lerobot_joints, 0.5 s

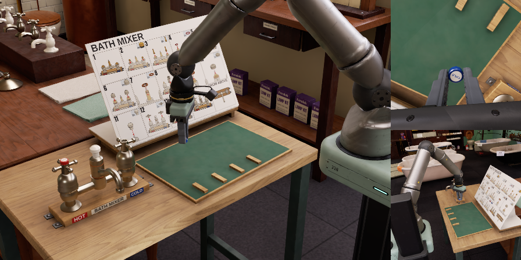R joints 42 36 -12 105 11 41 -9, 358 -398 945, 0 0 -100, 78 63 0, 21. Torso joints 582. Base. Camera 1186 677 1680, -56 -69 -47, -77 64 -1
{"j1.pos": 41.9, "j2.pos": 36.1, "j3.pos": -12.2, "j4.pos": 104.7, "j5.pos": 10.9, "j6.pos": 40.7, "j7.pos": -9.0, "grip.pos": 19, "t1.pos": 582.3, "forward.pos": 0.0, "left.pos": 0.0, "turn_left.pos": 0.0}

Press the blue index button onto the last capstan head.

{"j1.pos": 36.4, "j2.pos": 41.8, "j3.pos": -13.1, "j4.pos": 83.1, "j5.pos": 10.2, "j6.pos": 56.3, "j7.pos": 0.3, "grip.pos": 0, "t1.pos": 582.2, "forward.pos": 0.1, "left.pos": -0.1, "turn_left.pos": 0.0}
